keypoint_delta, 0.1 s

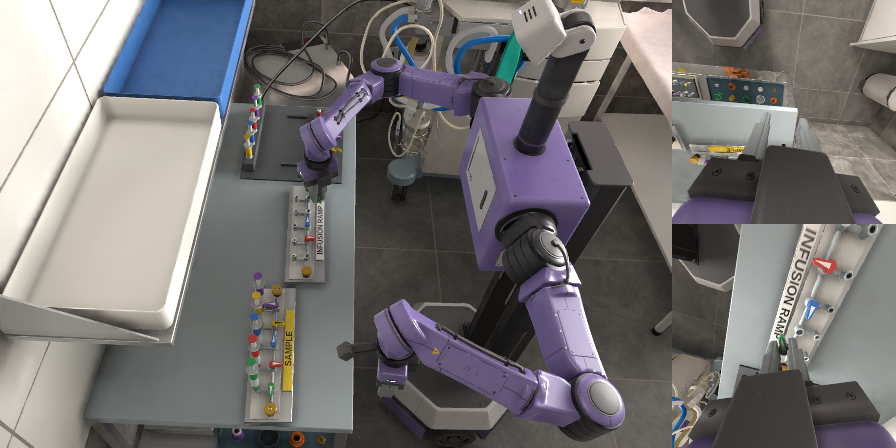R -8 1073 968, 0 100 1, -88 0 -48, 14. L 137 998 424, 0 100 0, -12 0 -99, 38. Camera 1159, 3 78 63, 100 -4 0

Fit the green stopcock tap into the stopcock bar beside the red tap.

R492500438497500491500500505 L500500500
